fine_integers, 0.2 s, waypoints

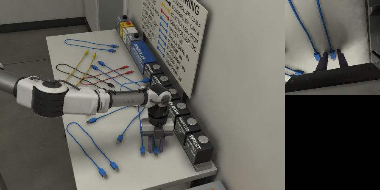R 875 -120 814, 0 -20 -98, 100 0 0, 30. Base. Camera 710 -867 1696, 10 76 -64, 99 -9 6
87456,-12035,81375,21190,21125,-2134,2983,0,0,0

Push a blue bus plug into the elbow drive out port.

87466,-12031,81278,21246,21059,-2114,0,6,1,-1
